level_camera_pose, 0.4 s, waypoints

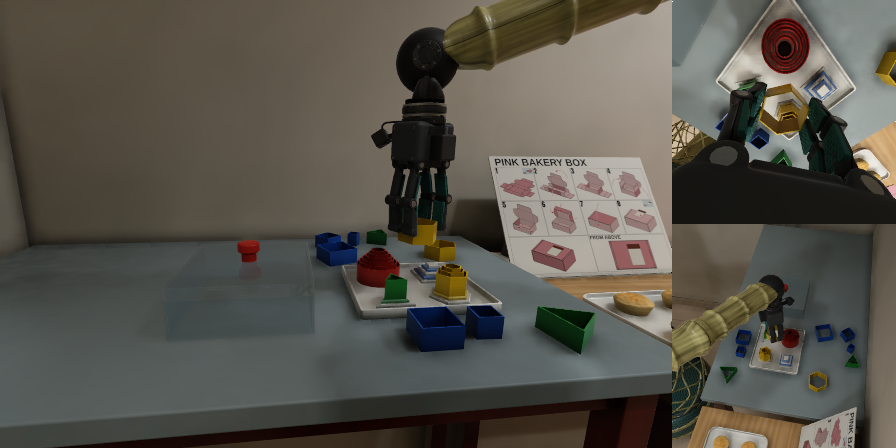R 129 111 543, 0 100 1, 81 -1 58, 54. Camera 233, 0 21 98, 100 -1 0
R532528386500600501581499558054

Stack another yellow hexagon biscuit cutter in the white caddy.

R544531380501600500580499560051
